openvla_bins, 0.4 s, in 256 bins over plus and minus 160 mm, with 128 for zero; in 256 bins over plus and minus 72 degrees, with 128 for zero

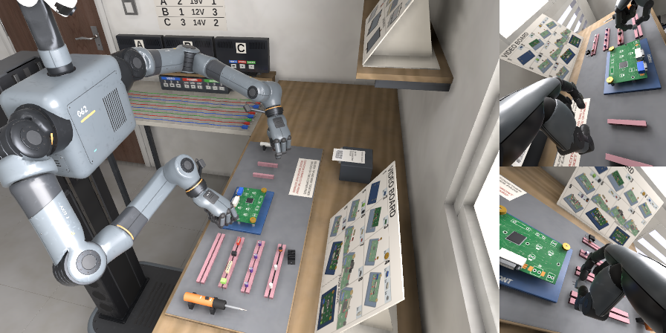R -83 175 1074, 6 79 61, 89 23 -40, 1, tips 17 32 108, 25 57 109, 6 44 65, -13 41 58. L 98 -46 1260, 6 79 61, -32 -56 76, 16, tips 17 -23 108, 26 -69 109, 6 -44 75, -13 -40 66. Base. Camera 1653, -6 -79 -61

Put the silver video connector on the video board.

145 103 170 128 128 128 0 128 128 128 128 128 128 128 129 127 128 129 127 128 128 128 128 128 128 43 128 128 128 128 128 128 128 128 128 128 128 128 128 128 128
